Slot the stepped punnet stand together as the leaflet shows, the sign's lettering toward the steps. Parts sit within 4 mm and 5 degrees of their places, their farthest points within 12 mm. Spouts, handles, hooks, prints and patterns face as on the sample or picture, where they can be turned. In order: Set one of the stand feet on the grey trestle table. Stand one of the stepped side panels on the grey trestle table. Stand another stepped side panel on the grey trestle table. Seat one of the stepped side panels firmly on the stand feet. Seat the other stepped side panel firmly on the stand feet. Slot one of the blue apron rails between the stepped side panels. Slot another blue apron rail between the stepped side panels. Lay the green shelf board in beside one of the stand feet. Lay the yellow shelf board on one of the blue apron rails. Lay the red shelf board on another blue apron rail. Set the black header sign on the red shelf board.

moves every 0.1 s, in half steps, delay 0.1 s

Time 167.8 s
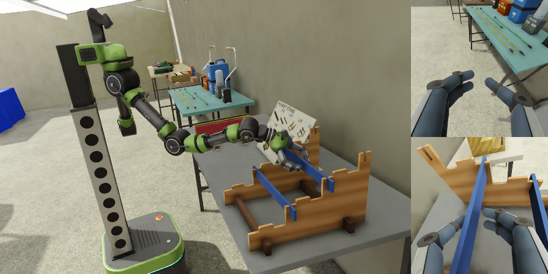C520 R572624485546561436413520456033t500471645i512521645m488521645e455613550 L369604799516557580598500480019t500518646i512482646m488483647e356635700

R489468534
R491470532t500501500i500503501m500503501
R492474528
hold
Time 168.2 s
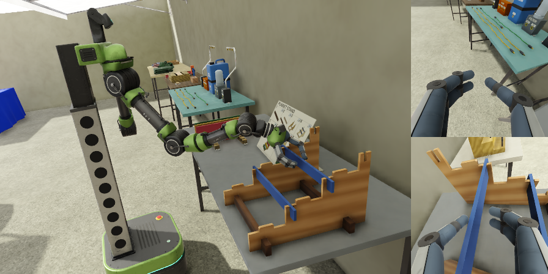C520 R570619491546561436413520456037t500472645i512526646m488526646e454614553 L369604799516557580598500480019t500518646i512482646m488483647e356635700

hold
hold
R498498501
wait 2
R492488515499498502500t500508500i500495500m500495500
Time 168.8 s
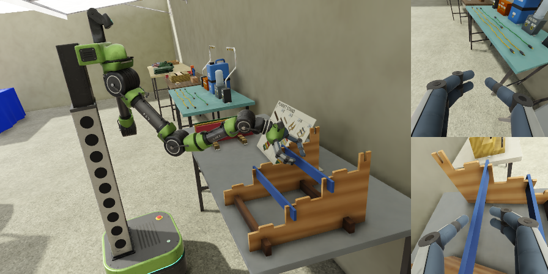C520 R570618492546561436413520456037t500472645i512526647m488526647e454614553 L369604799516557580598500480019t500518646i512482646m488483647e356635700

R487480533496494507500t500510500
R478468559495490510500t500504500i500495500m500495500
R472462579494486514500t500504500i500495500m500495500
R463458601496484516500t500503500i500495500m500495500
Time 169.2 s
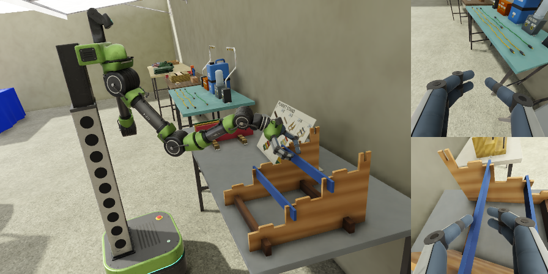C520 R568614499546562437414515451024t500479645i512520647m488521647e453616556 L369604799516557580598500480019t500518646i512482646m488483647e356635700

R460460616497484518500t500504499i500498499m500498499
R457466628499482517500t500512496i500491497m500491497
R456472632501482516500t500503499i500497499m500497499
R455480637503482516500t500508497i500492498m500492498
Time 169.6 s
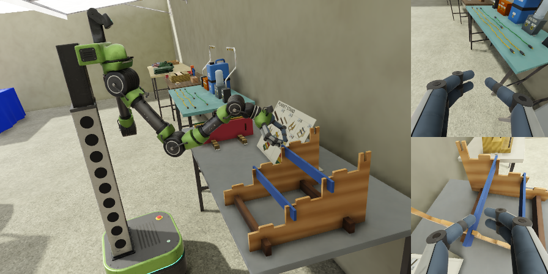C520 R560608522547566441419505441009t500488643i512514645m488514645e451619563 L369604799516557580598500480019t500518646i512482646m488483647e356635700

R455484637505482515500t500494503i500503502m500503502
R456490638506482515500m500503502
R458492638506480515500
R458496638508480514500
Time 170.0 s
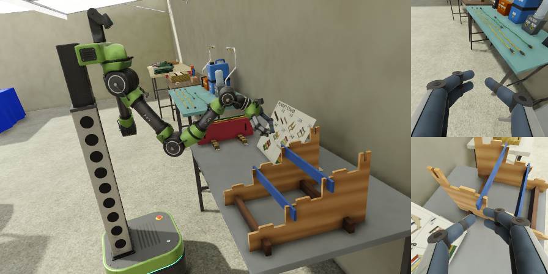C520 R553607545547572448426500433016t500483646i512516647m488516647e449622570 L369604799516557580598500480019t500518646i512482646m488483647e356635700

R458498638508480514500t500499500
R458500638508480514500
R460504637508478514500
R460506637507478517500
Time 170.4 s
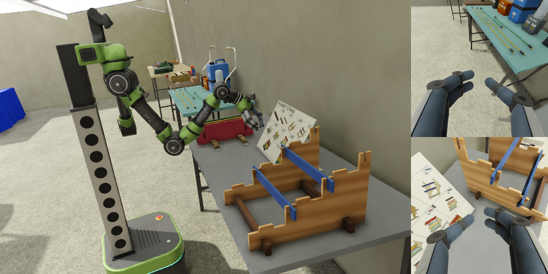C520 R547607566547577456433498426017t500482646i512516647m488516647e447623578 L369604799516557580598500480019t500518646i512482646m488483647e356635700

R462506637507478517500
R462506637507476517500
R463508636507476517500
R466508638507476517500
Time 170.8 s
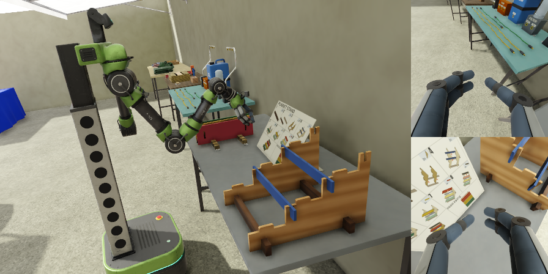C520 R541609589545582465444495418017t500482646i512516647m488516647e446623585 L369604799516557580598500480019t500518646i512482646m488483647e356635700

R466508638507476517500
R468508639507476517500
R468510639505474517500
R470508638505474517500
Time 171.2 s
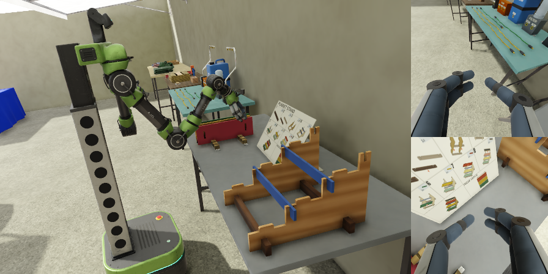C520 R535610615540588474458493410017t500482646i512516647m488516647e447622593 L369605799516557580598500480019t500518646i512482646m488483647e356635700

R471508640504474520500
R473508640504474520500
R475506639504474520500
R475506639503474518500
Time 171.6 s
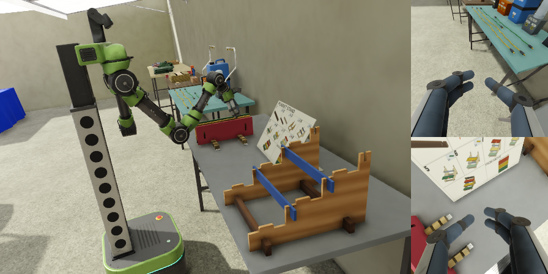C520 R531612639533592481473490404017t500482646i512516647m488516647e450618603 L369605799516557580598500480019t500518646i512482646m488483647e356635700

R475506639503472518500
R473506640503472518500
R473504640503472518500
R472504638504472520500
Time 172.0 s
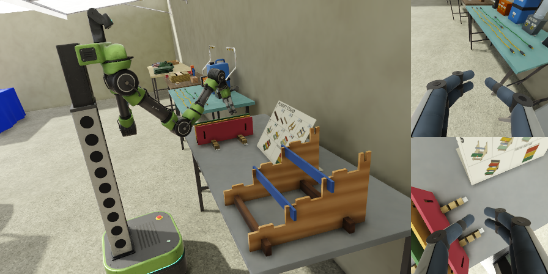C520 R527613660527595486487489401017t500482646i512516647m488516647e453611613 L369605799516557580598500480019t500518646i512482646m488483647e356635700

R470504638504472520500
R468506637504474520500
R463510636506474521500
R461514635509474522500
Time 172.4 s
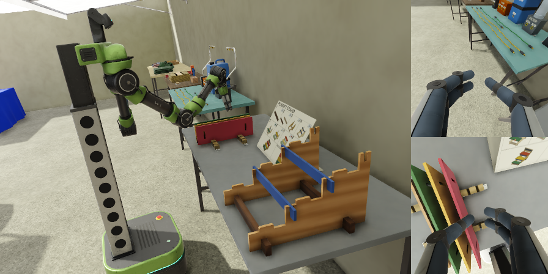C520 R522615683518598490503490401017t500482646i512516647m488516647e455603624 L369605799516557580598500480019t500518646i512482646m488483647e356635700

R458522632509474522500
R458536623511478524500
R459550608511482522500
R467568579510488518500
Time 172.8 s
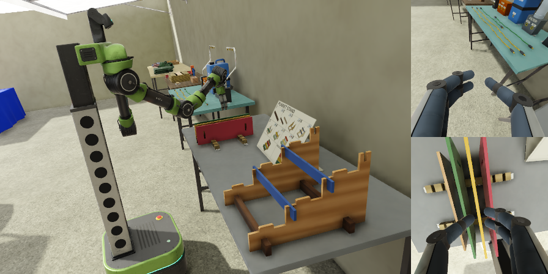C520 R514620705505600496518496402017t500482646i512516647m488516647e456593633 L369605799516557580598500480019t500518646i512482646m488483647e356635699

R480576546507492510500
R489572520
R497556503
R498532499
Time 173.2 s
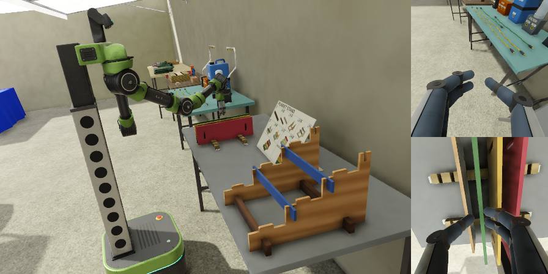C520 R512632711500600499521499402017t500482646i512516647m488516647e455593634 L369605799516557580598500480019t500518646i512482646m488483647e356635699

R499514496502500499500
hold
hold
hold
hold
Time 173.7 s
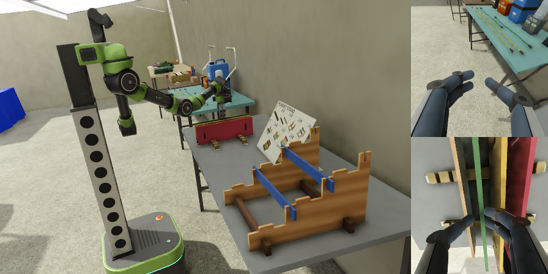C520 R512634711500600500521500402017t500482646i512516647m488516647e455594634 L369605799516557580598500480019t500518646i512482646m488483647e356635699

hold
R501498496
R500498494
hold
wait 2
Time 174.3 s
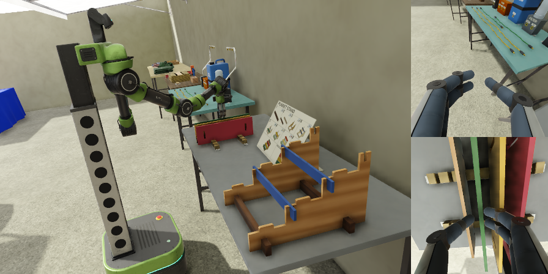C520 R512634711500600500521500402017t500482646i512516647m488516647e455594634 L369605799516557580598500480019t500518646i512482646m488483647e356635699

R499516496
R499532496
R499544496
R499540496
R499528496
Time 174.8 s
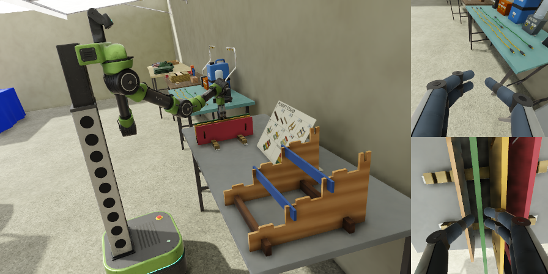C520 R512639710500600500521500402017t500482646i512516647m488516647e455595633 L369605799516557580598500480019t500518646i512482646m488483647e356635699

hold
hold
hold
hold
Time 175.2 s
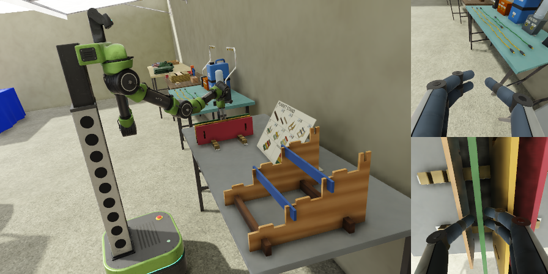C520 R512642710500600500521500402017t500482646i512516647m488516647e454596633 L369605799516557580598500480019t500518646i512482646m488483647e356635699

Rt500505500i500495500m500495500
hold
Rt500505500i500495500m500494500
Rt500505500i500495500m500494500
Rt500505500i500495500m500494500
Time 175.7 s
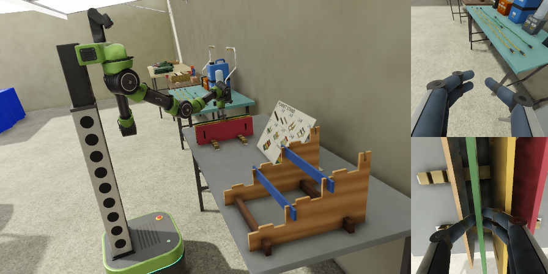C520 R512642710500600500521500402006t500487646i512511647m488511647e454596633 L369605799516557580598500480019t500518646i512482646m488483647e356635699

Rt500501499i500499499m500498499
Rt500512494i500491496m500490495
Rt500523487i500483491m500482490
Rt500530481i500477488m500476487
Rt500529482
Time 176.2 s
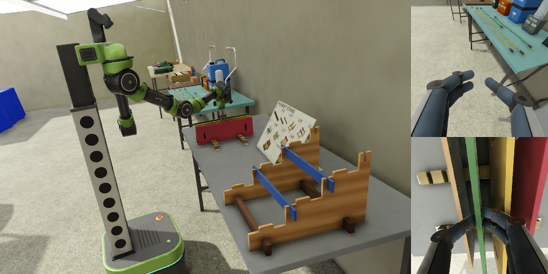C520 R512642710500600500521500402003t500489645i512510646m488509646e454596633 L369605799516557580598500480019t500518646i512482646m488483647e356635699

Rt500528483
hold
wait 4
R499486496
R499470496
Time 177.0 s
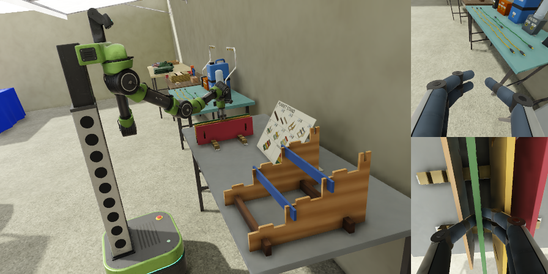C520 R512642710500600500521500402002t500490644i512510646m488509646e454596633 L369605799516557580598500480019t500518646i512482646m488483647e356635699

R499456498
R498450499
R498456499
hold
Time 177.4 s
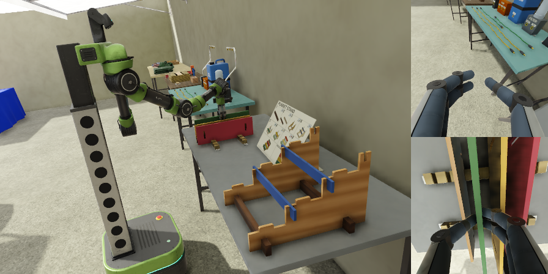C520 R512635710500600500521500402002t500490644i512510646m488509646e455595633 L369605799516557580598500480019t500518646i512482646m488483647e356635699

hold
R499494496
hold
hold
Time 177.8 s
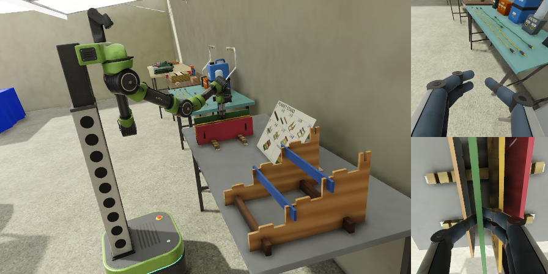C520 R512634710500600500521500402002t500490644i512510646m488509646e455594633 L369605799516557580598500480019t500518646i512482646m488483647e356635699

R499476496
R501454496t500527484i500477488m500476487
R503422491504500501500
R508400485506500500500
R513378475511500501500
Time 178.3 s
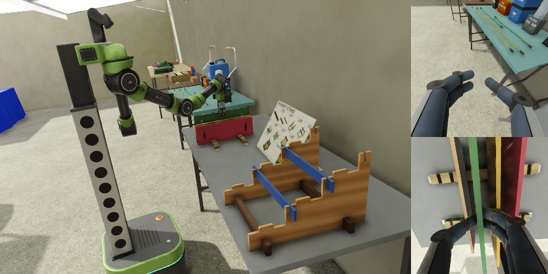C520 R513624709500600501521501402002t500490644i512510646m488509646e457592633 L369605799516557580598500480019t500518646i512482646m488483647e356635699

R517364468515498500500
R518356457522496498500
R521354450527492494500
R519358438533490490500
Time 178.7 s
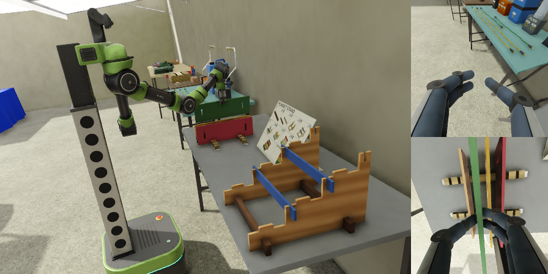C520 R516602704501599512523512403002t500490644i512510646m488509646e461589631 L369605799516557580598500480019t500518646i512482646m488483647e356635699

R521364429536488487500
R519374417538486480500
R517386409539486476500
R514400400537486470500
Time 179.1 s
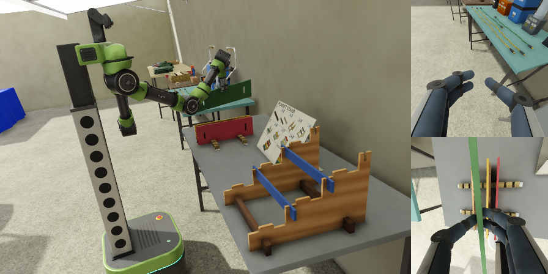C520 R520580692509594533532529410002t500490644i512510646m488509646e467591622 L369605799516557580598500480019t500518646i512482646m488483647e356635699

R512412394534486467500
R511424390533486463500
R510436386530488460500
R509448383527492457500
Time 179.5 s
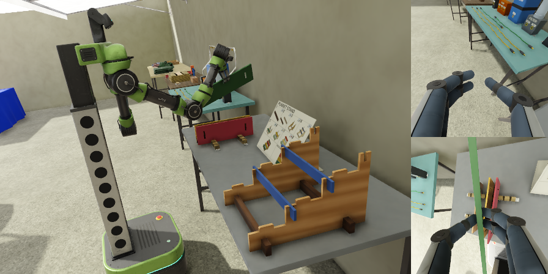C520 R522567675524582551546537419002t500490644i512510646m488509646e469596610 L369605799516557580598500480019t500518646i512482646m488483647e356635700

R508456379522494456500t500526485i500476487
R507464377520496454500
R508470374517498451500
R508478372514502450500
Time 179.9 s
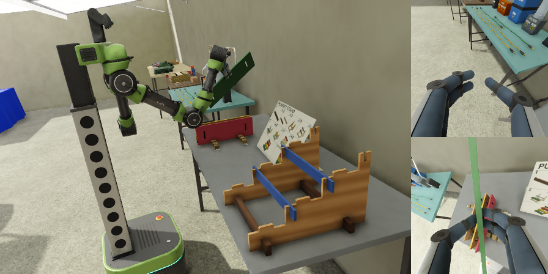C520 R524561658540569561556534424002t500490644i512510646m488509646e469603597 L369605799516557580598500480019t500518646i512482646m488483647e356635700

R508482372510504449500
R507486371506508450500
R509490370502510449500
R509494370500512450500
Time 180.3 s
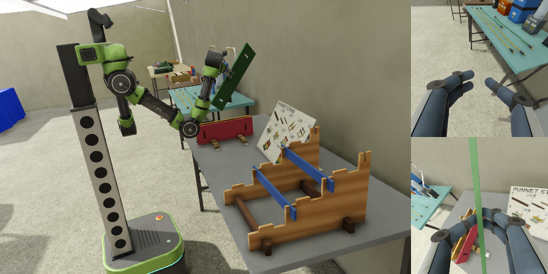C520 R526557637559551563562521425002t500490644i512510646m488509646e464610583 L369604799516557580598500480019t500518646i512482646m488483647e356635700

R511496369496514451500
R510500367494516452500
R512502365490518453500
R509506364486520454500
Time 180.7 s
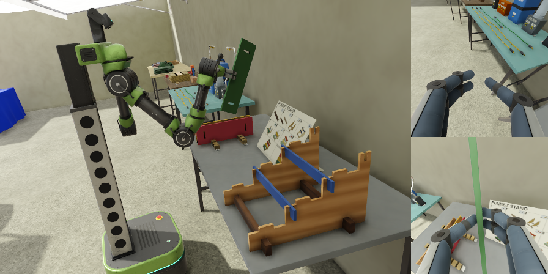C520 R529557613577531555558500419002t500490644i512510646m488509646e457616572 L369604799516557580598500480019t500518646i512482646m488483647e356635700

R509506364484520455500
R509510362481522456500
R508514360479522458500
R505518357475524459500
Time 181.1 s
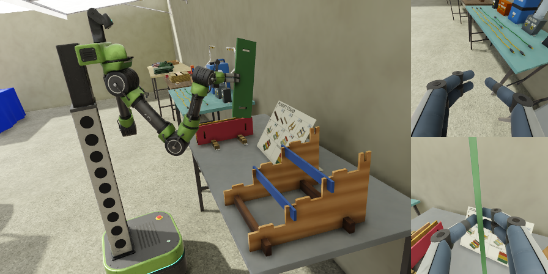C520 R532558589589515543545478414002t500490644i512510646m488509646e449621563 L369604799516557580598500480019t500518646i512482646m488483647e356635700

R503522355472524462500
R500528354469524465500
R496530355467524468500
R492536356466522470500
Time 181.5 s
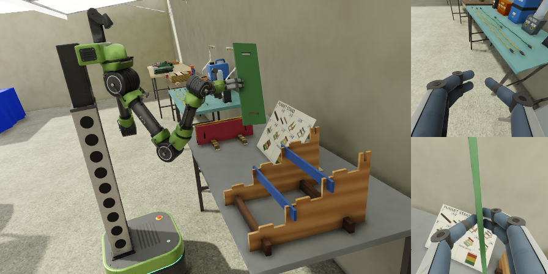C520 R533562568595503531529458414002t500490644i512510646m488509646e440624556 L369604799516557580598500480019t500518646i512482646m488483647e356635700

R489540357465522473500
R485546358463520475500
R483550359463520480500
R478556363461518482500
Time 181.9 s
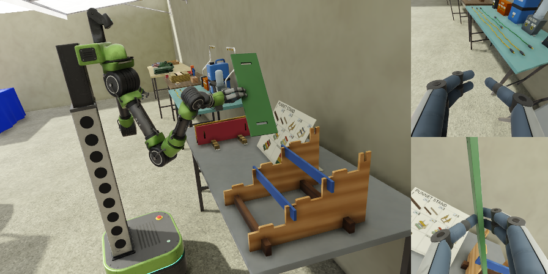C520 R531569544598494520512439422002t500490644i512510646m488509646e432627552 L369604799516557580598500480019t500518646i512482646m488483647e356635700

R474560366462516484500
R469564367461514487500t500525486i500475486m500475486
R464568371461512489500
R461574376462512492500
